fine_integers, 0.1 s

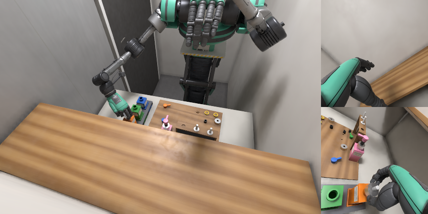R 571 -319 178, 0 0 -100, 51 86 0, 29, tips 15 24 124, 24 68 125, 6 68 126, -10 43 56, -22 42 51. L 582 2 624, 49 0 -87, -87 0 -49, 96, tips 15 12 123, 21 -106 124, 4 -106 125, -13 -107 122, -28 -104 102. Base. Camera 980 46 855, -57 -23 -78, -28 96 -8
57117,-31863,17754,-8248,-30299,-47,2875,1461,2405,12420,2375,6803,12538,647,6756,12560,-1003,4284,5582,-2222,4202,5094,58246,165,62427,-19341,19262,-5105,9600,1508,1199,12309,2111,-10565,12424,398,-10619,12530,-1254,-10691,12154,-2813,-10439,10221,0,0,0

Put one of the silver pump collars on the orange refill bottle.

57139,-31871,17012,-8644,-30186,-47,1408,1561,2905,12320,2379,6428,12459,648,6477,12477,-1003,4284,5682,-2122,4102,5194,58230,161,62432,-19342,19263,-5105,9600,1503,1196,12310,2112,-10563,12425,398,-10617,12531,-1257,-10692,12153,-2815,-10438,10222,-3,4,0
